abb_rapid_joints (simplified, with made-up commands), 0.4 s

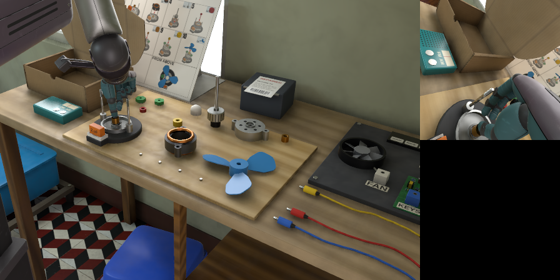R joints -10 87 -16 102 -21 -56 17, 494 9 61, 11 2 -99, 94 31 11, 7, tips 15 25 124, 21 47 121, 4 48 120, -10 40 66, -21 39 60. Torso joints 934. Base. Camera -455 -411 583, 84 16 -51, 20 -98 3
MoveAbsJ [-9.6,87.2,-16.5,101.7,-21.5,-56.4,16.8], v10, fine, tool0;
g_MoveTo 7.1;
Set_thumb [14.8,25.5,124.2];
Set_index [20.6,46.9,121.2];
Set_middle [4.2,48.3,119.6];
Set_ring [-10.1,40.1,66.0];
Set_little [-21.0,38.8,59.7];
Set_torso [934.4];
Set_base [0.0,0.0,0.0];

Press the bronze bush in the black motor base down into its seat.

MoveAbsJ [-9.5,88.2,-16.3,100.7,-21.1,-56.4,16.6], v20, fine, tool0;
g_MoveTo 7.4;
Set_thumb [15.1,24.7,124.2];
Set_index [20.3,46.9,121.4];
Set_middle [4.2,48.6,119.5];
Set_little [-20.6,38.8,59.8];
Set_base [0.1,0.0,0.0];
